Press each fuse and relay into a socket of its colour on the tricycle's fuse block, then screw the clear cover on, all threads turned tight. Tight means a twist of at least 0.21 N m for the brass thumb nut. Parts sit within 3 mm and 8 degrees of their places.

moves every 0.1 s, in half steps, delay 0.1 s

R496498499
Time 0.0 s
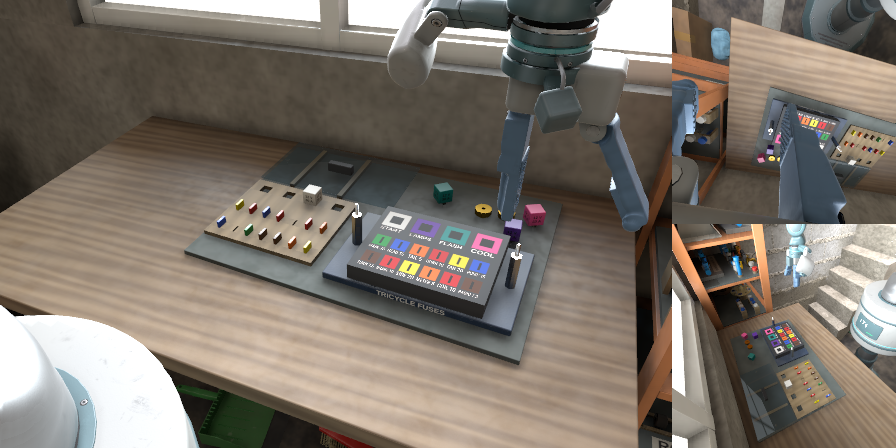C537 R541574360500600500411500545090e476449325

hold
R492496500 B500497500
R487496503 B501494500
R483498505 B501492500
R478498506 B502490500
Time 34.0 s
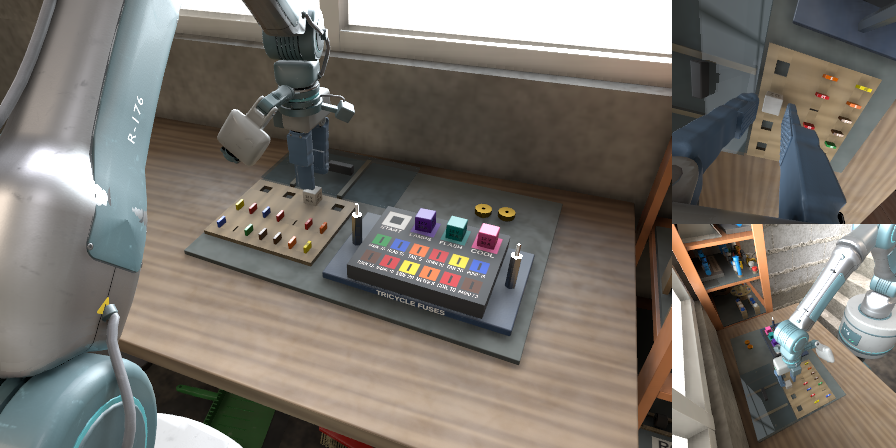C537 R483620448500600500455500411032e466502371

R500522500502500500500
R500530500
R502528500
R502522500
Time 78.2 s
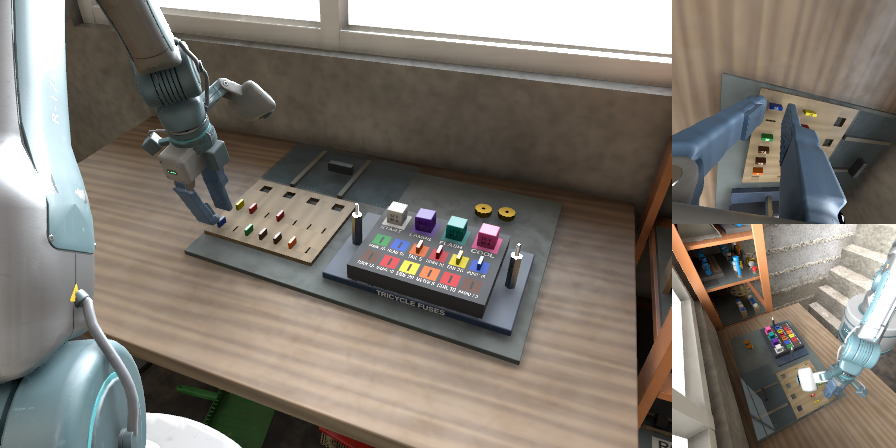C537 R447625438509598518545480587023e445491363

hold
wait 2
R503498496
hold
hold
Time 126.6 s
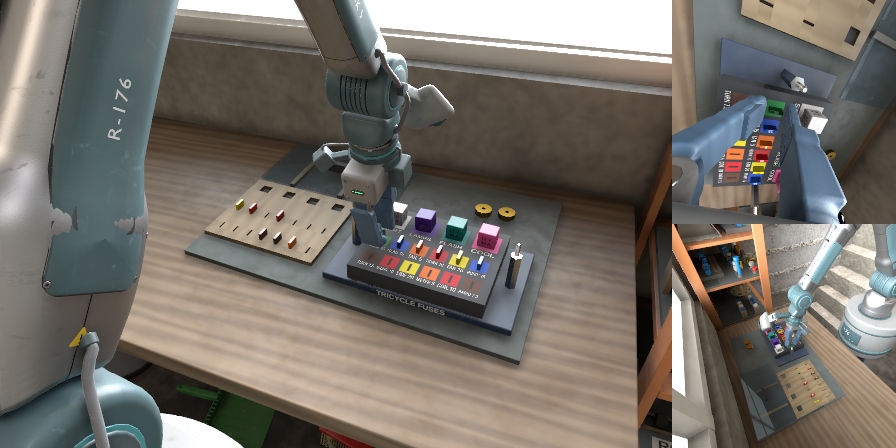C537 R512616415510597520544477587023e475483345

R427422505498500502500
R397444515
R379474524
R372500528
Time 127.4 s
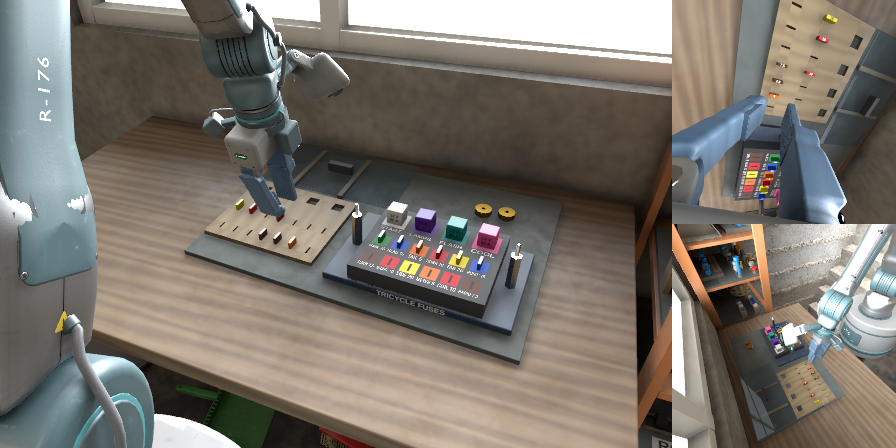C537 R473613423510598518544479587023e457480347

R485566513499500504500
R496552507
R501530504
R502512500
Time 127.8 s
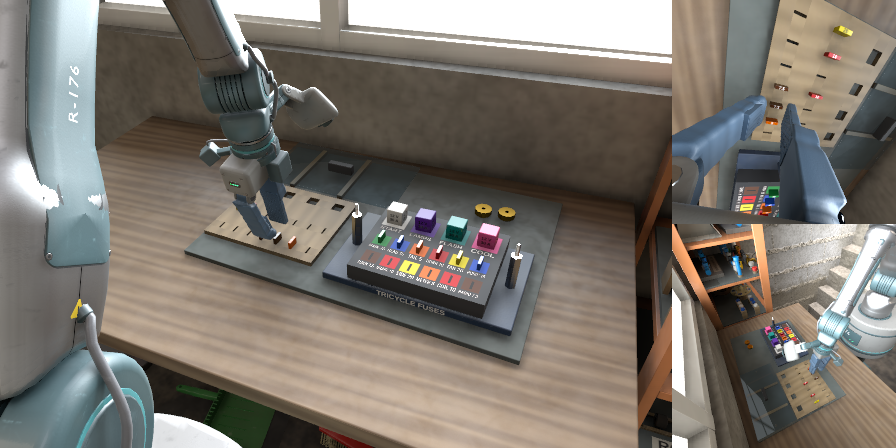C537 R471624426509598517544481587023e458486356

R502500498
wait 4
R501498496
hold
hold
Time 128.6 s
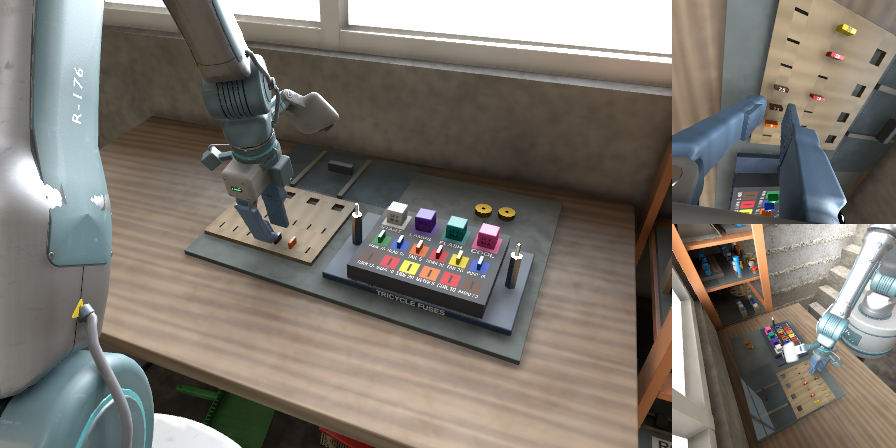C537 R472625426509598518544480587023e458487356

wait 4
R502512498
R504526501
R504528503
R504518503
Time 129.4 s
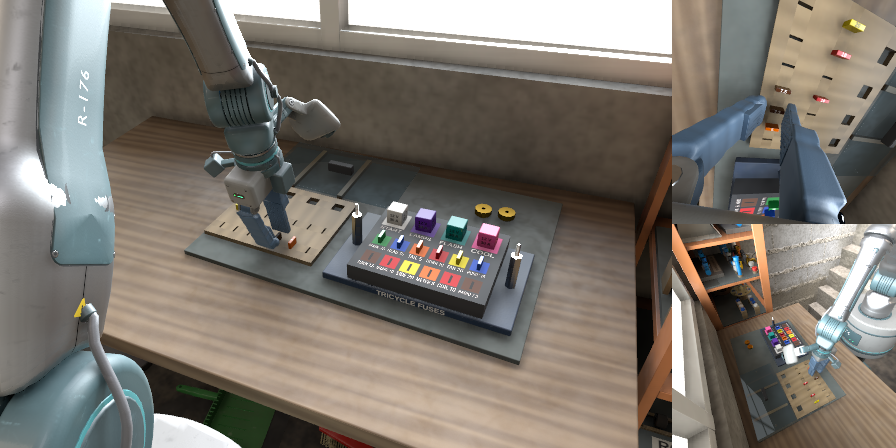C537 R472628427509598518544480587023e459489359

R499518496
R497518493498500500476
hold
hold
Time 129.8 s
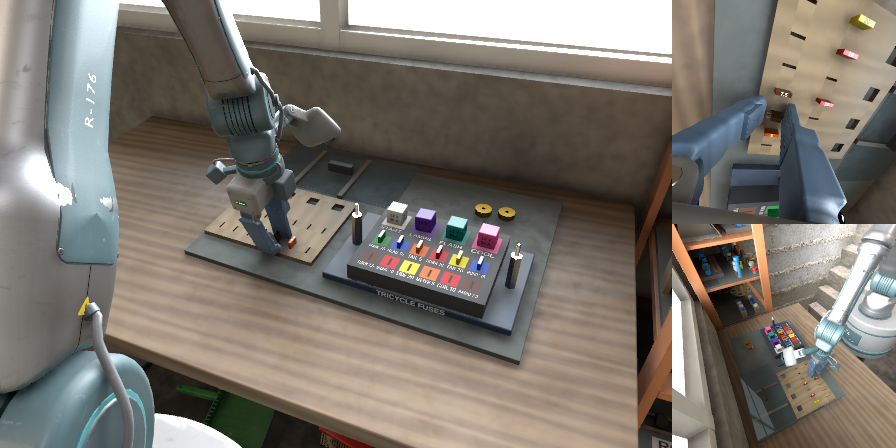C537 R472631426509598517544481588018e459490360

hold
hold
hold
R500494498
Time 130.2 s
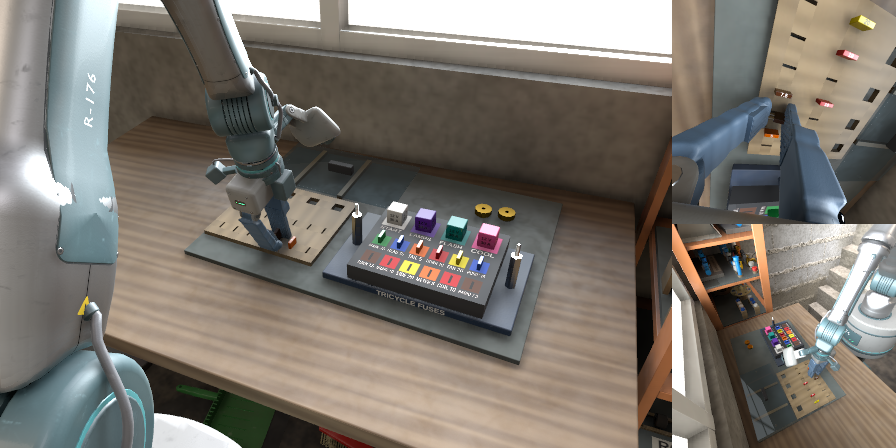C537 R472631426509598517544480588017e459490361

R501478496
R505458495
R526440483
R551436470
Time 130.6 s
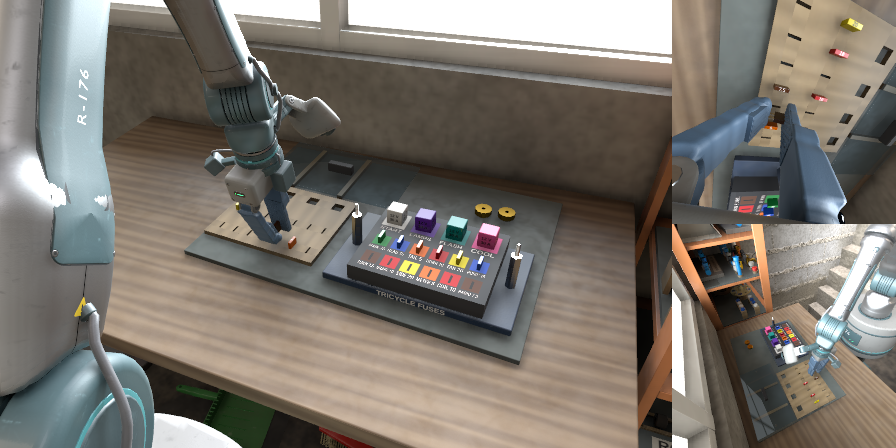C537 R474624425509598518544480587017e459486355

R581446454
R604462442
R616478434500500498500
R618488433
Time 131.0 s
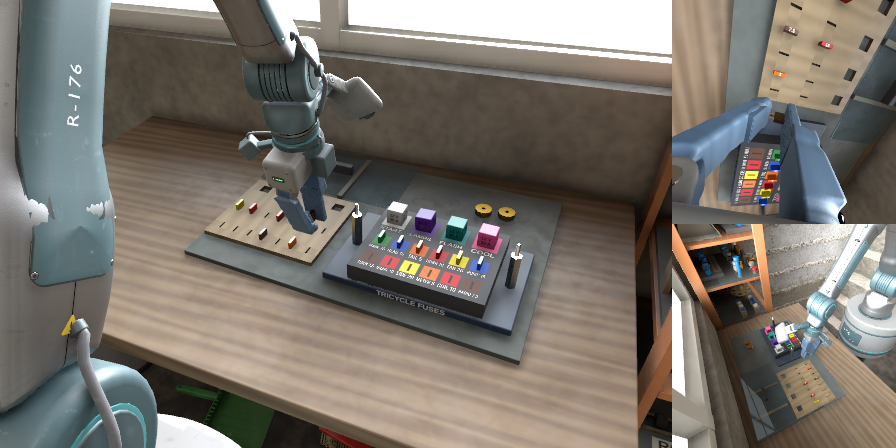C537 R494616415508598518544480588017e467480345

R618494435500502498500
R618498435500502498500
R616500434
R612502433500500498500
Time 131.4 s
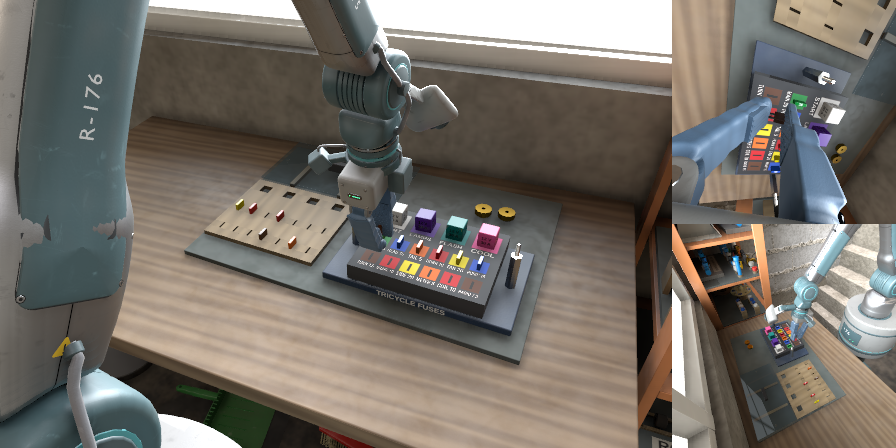C537 R518615402509598519544479587017e478480338

R604502440500500498500
R593504448
R576506459
R558510465500500498500
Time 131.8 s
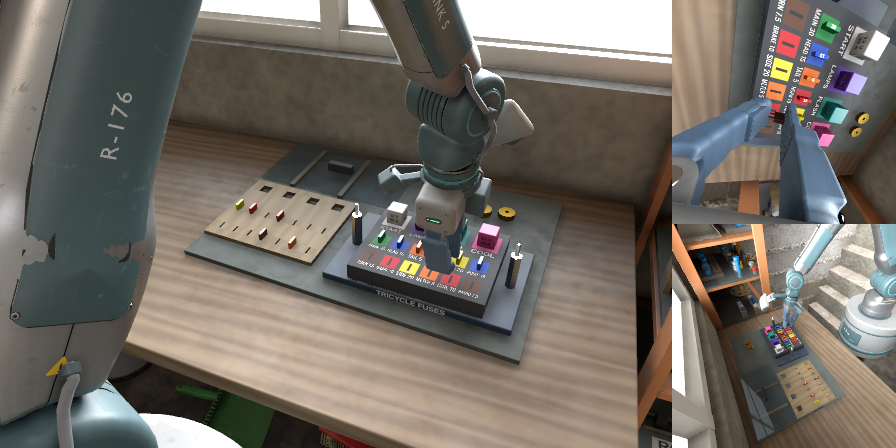C537 R537616392509598520544479587017e488482334

R537516477
R519518488
R505512495
hold
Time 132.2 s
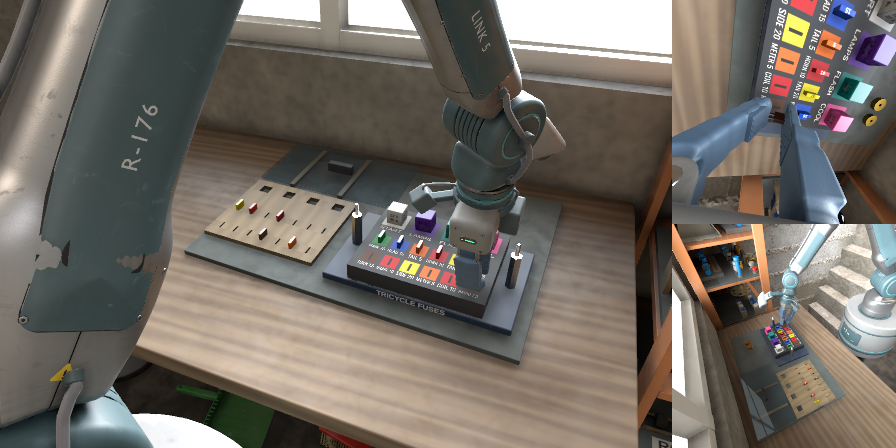C537 R543620389509598520544478587017e492484335

R498498500
hold
hold
hold
hold
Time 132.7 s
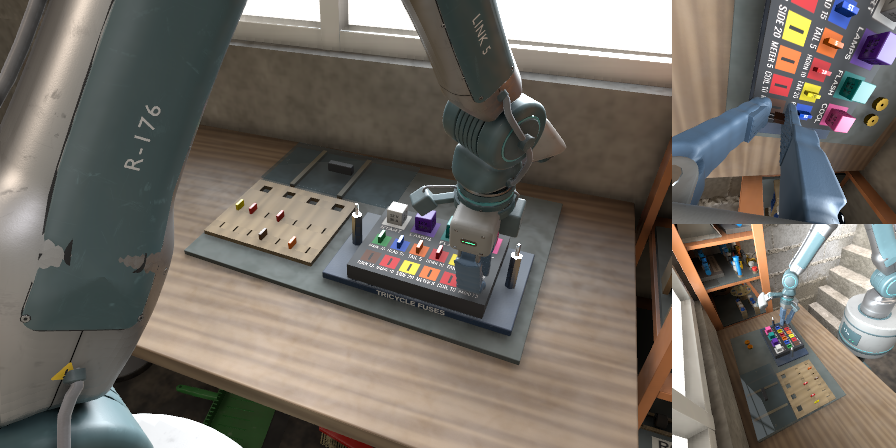C537 R543620389510598520544478587017e492484335

hold
hold
R496496499
R494496501
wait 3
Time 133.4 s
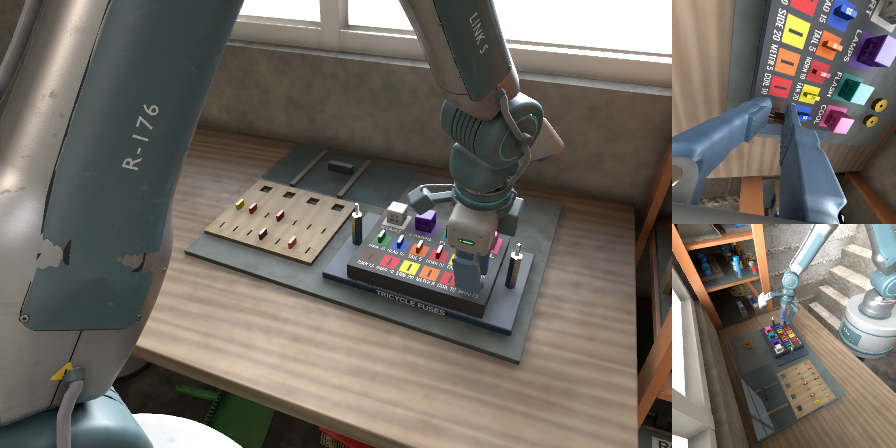C537 R543620389510598520544478587017e492484335

R503500496
R505502495
R505502497
R500502498
R498504500
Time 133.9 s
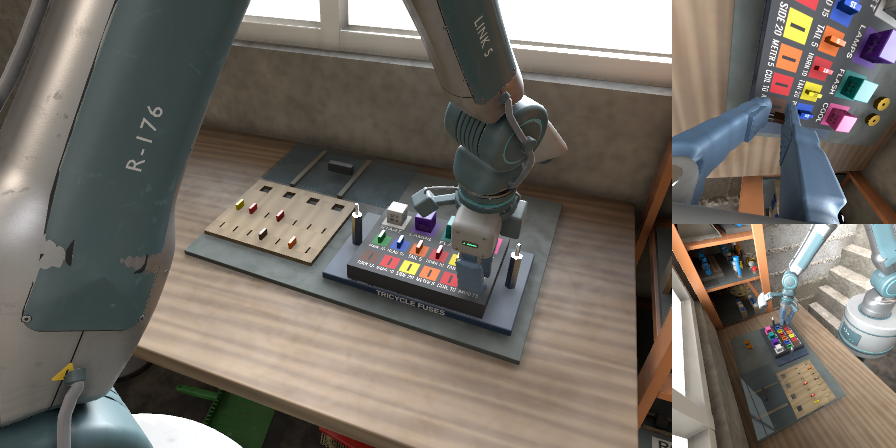C537 R544620389510598520544478587017e493484335

R496506499
R496514499
R496522499
R498526500
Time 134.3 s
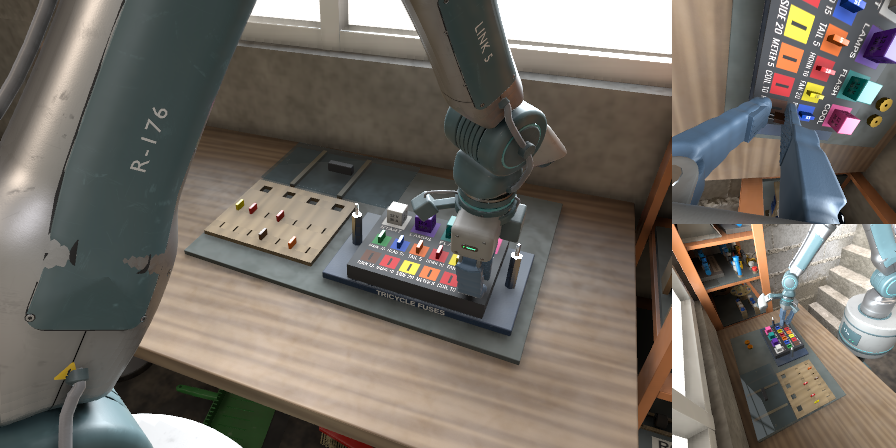C537 R544623389510598520544478587017e494486336

R498528500
R498530500
hold
R498518500
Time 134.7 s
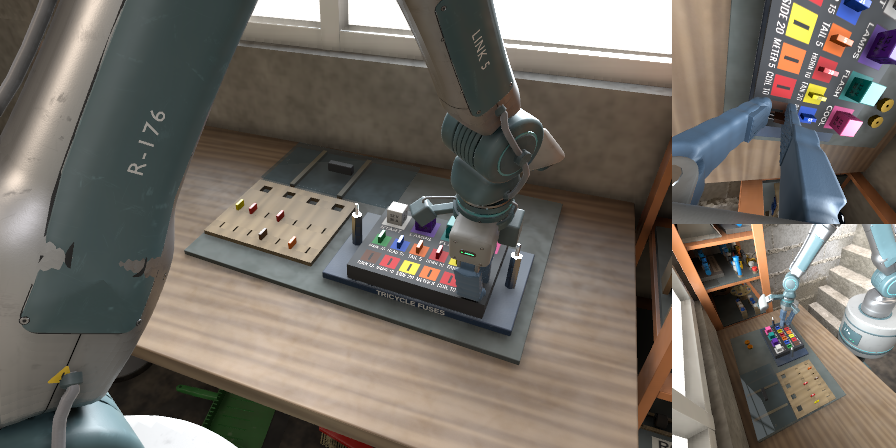C537 R544623389511597521544477587017e494486336

R498506500
R498498500
R498492500
R498490498
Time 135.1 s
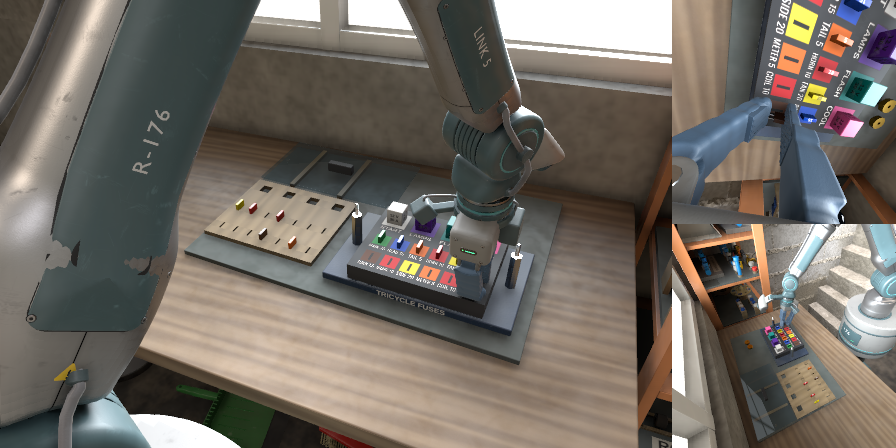C537 R544623389510598520544478587017e494486336

hold
hold
hold
R498492500
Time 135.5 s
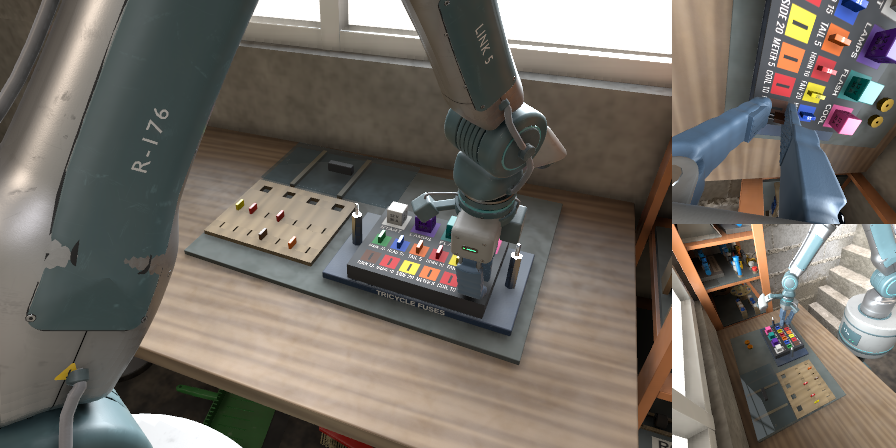C537 R544622389510598520544478587017e493485335

R498486500
R498484500
R496486499
R498490500
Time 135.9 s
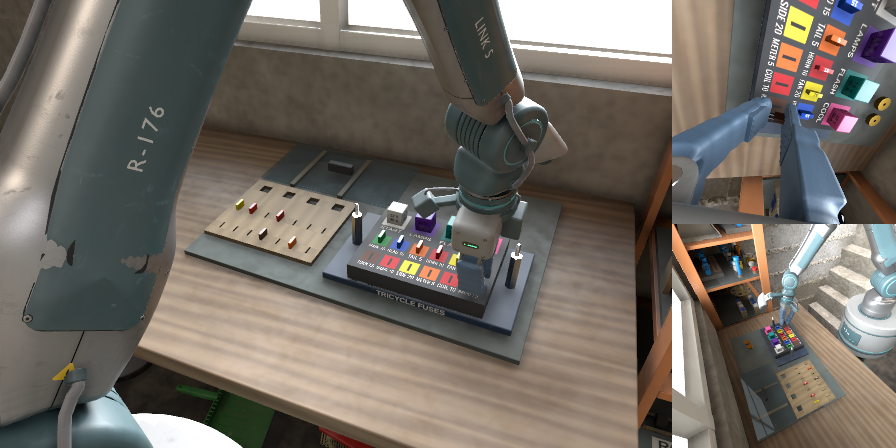C537 R544620389510598520544478587017e492484334

hold
R498496500
hold
R496494499
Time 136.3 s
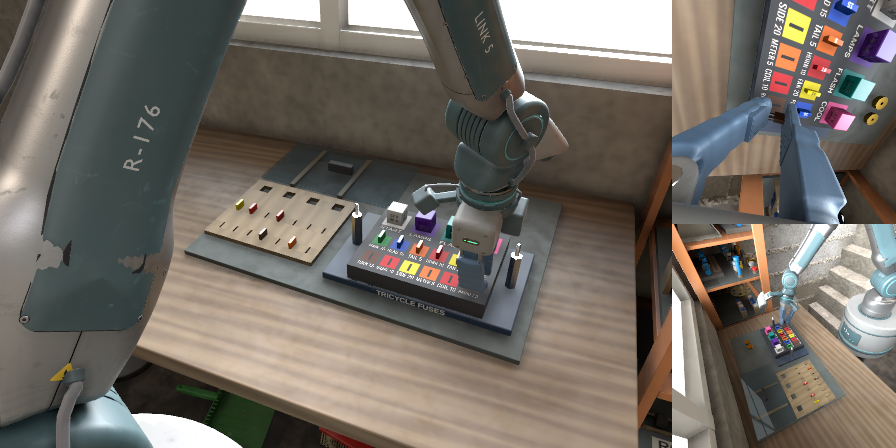C537 R544619389510598520544478587017e492484334

R487482503
R473470513
R443470529500498500500
R417480546
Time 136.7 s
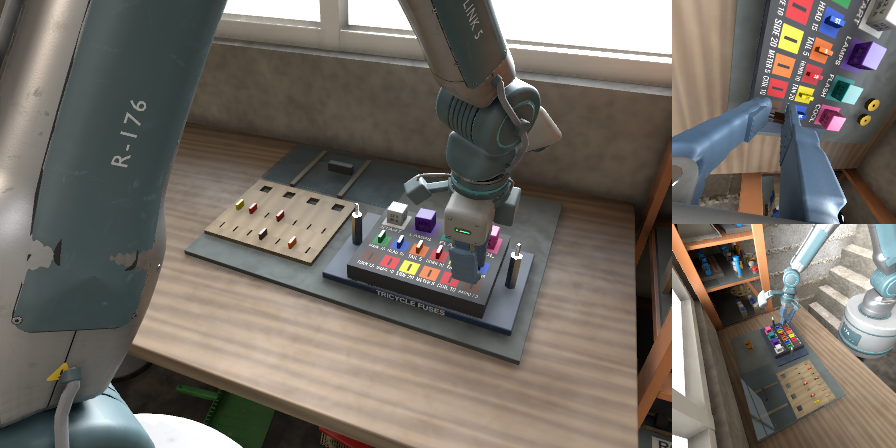C537 R538615391510598520544478587017e487481334

R396490558
R387494562500498502500
R383496563
R383498563502498502500
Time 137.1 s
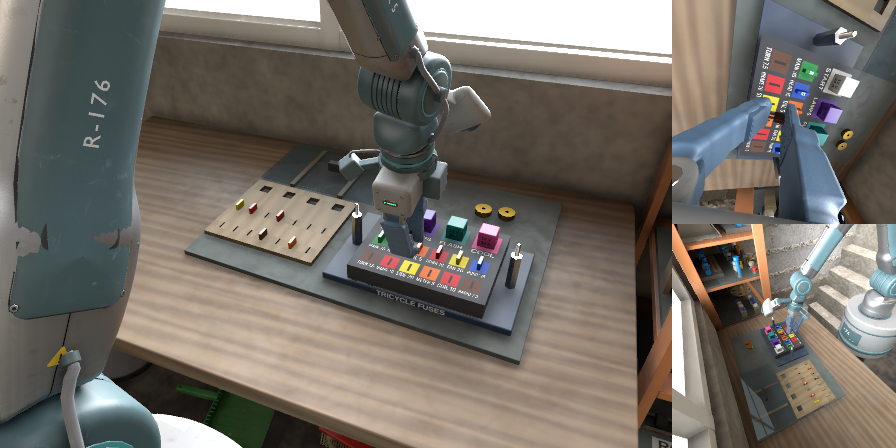C537 R516614404510598519543479588017e476479338

R383506562502498502500
R388512558
R401524553500496502500
R415534546
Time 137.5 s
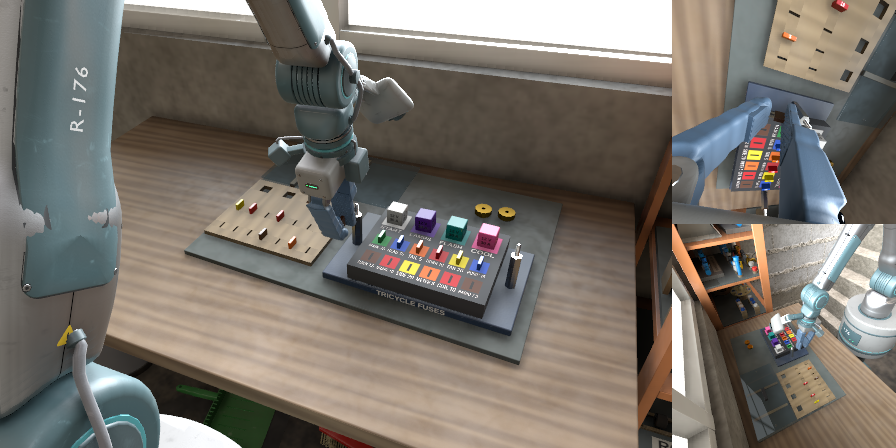C537 R493617415509598519542479588017e467481345

R440544533501498504500
R461546521
R482542508502498502500
R491532502
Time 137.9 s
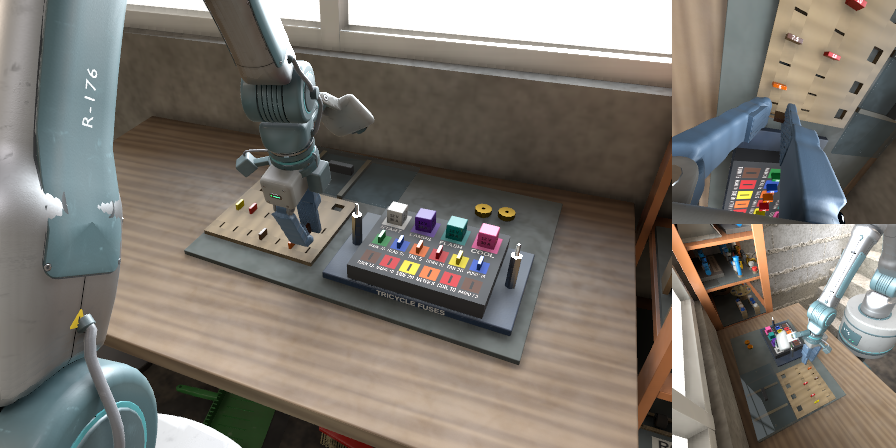C537 R484626421507598519541479589017e465486354

R498516498
hold
hold
hold
hold
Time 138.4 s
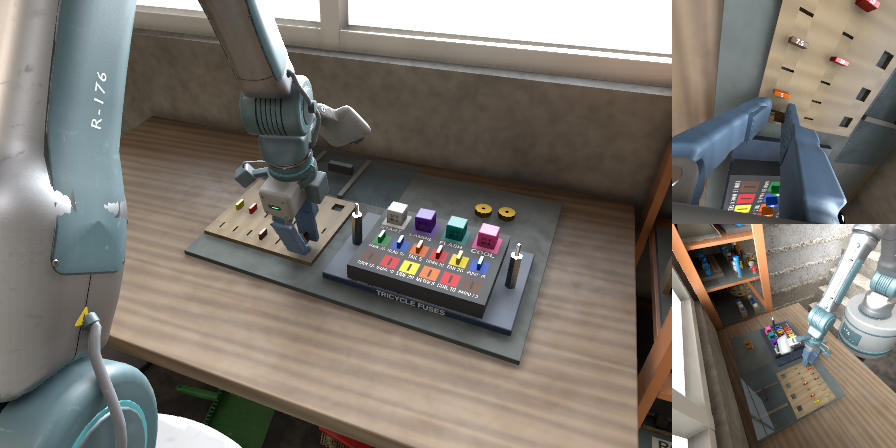C537 R484628421507598520541479589017e465487355

hold
R502498498
R503498496
R503498496
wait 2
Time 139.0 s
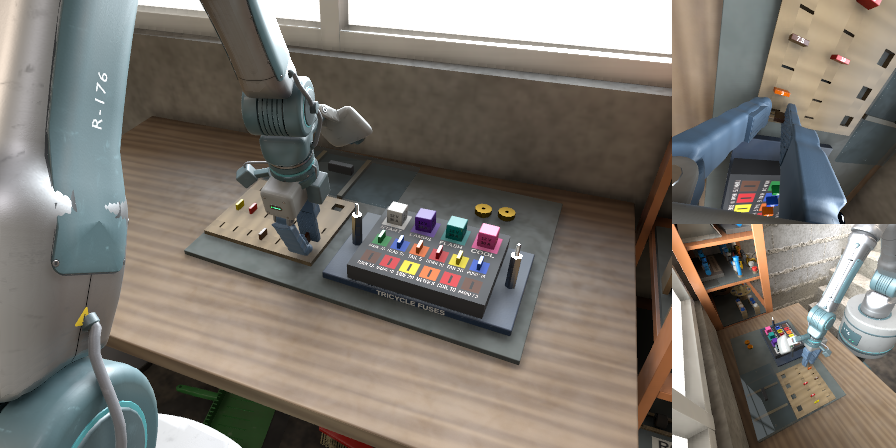C537 R484628420507598520541479589017e466487355

hold
R500502500
R498506500
R498506500
R500502498
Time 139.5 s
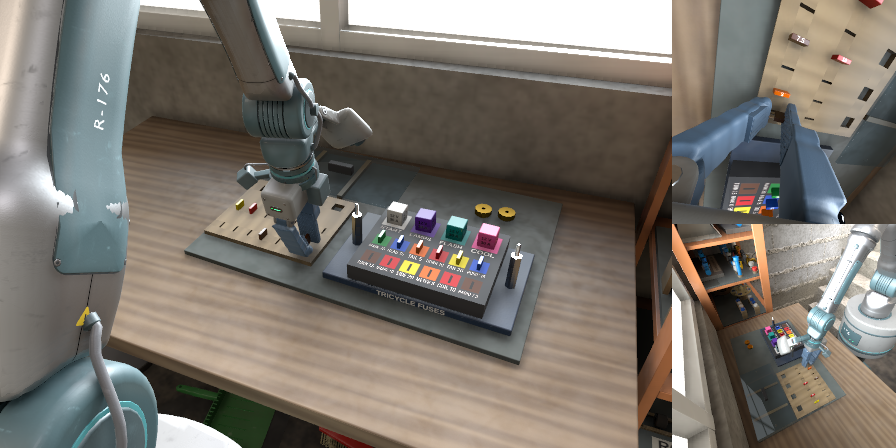C537 R484630421507598520541479589017e466488356

R501502496
R501502496
R500502498
R500502498
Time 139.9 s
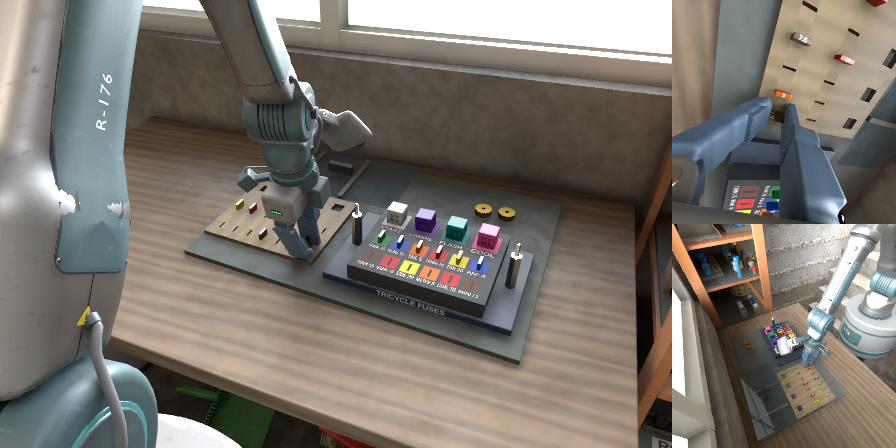C537 R484630420507598520541479589017e466488357

hold
hold
hold
R500498498500500500509
hold
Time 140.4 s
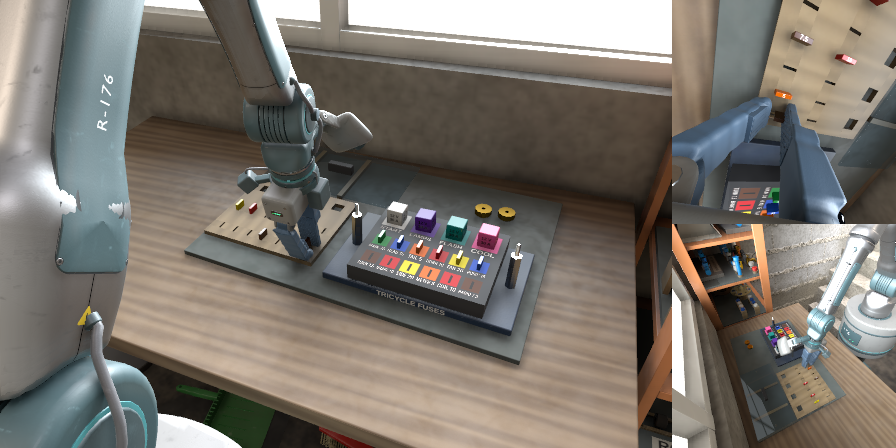C537 R484631420507598520541479589017e466488357

R500498498500500500510
hold
R499500496
R500500500
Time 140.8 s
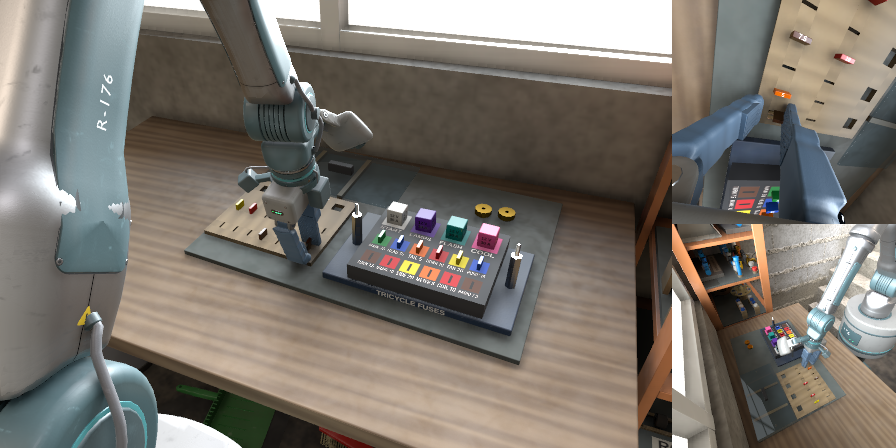C537 R484630421507598520541479589027e466488357

R500498500
R500494500
R498488498
R498478498500500500496
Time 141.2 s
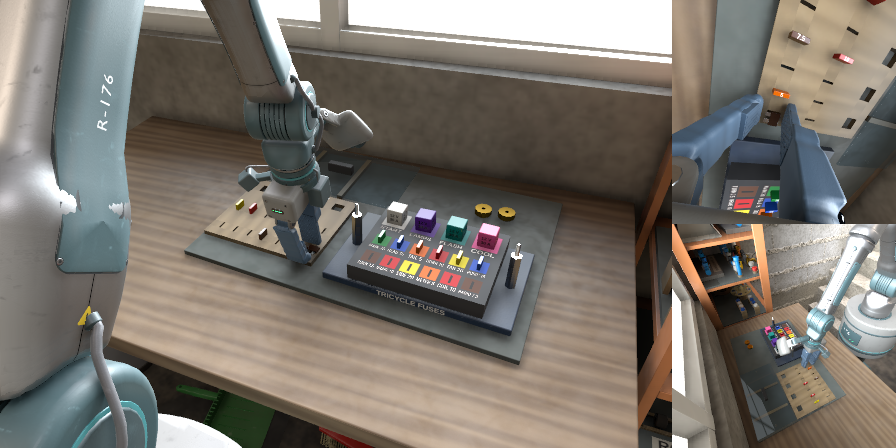C537 R485630421507598519541480589027e466488356

R498472498
R500470498
R501476496
hold
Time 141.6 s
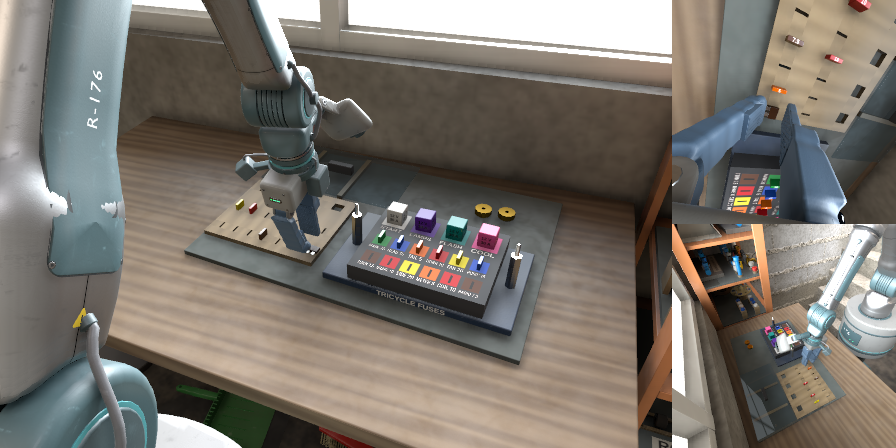C537 R484625421507598519541480589023e465485353

hold
hold
hold
R485488505
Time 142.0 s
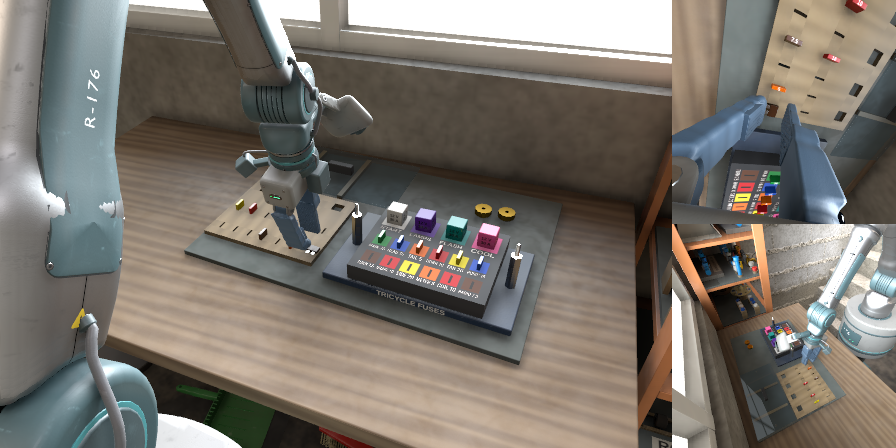C537 R484624421507598519541480589023e465485353

R467480512500502500500
R447482520500504498500
R435492525498504498500
R433500527498504500500
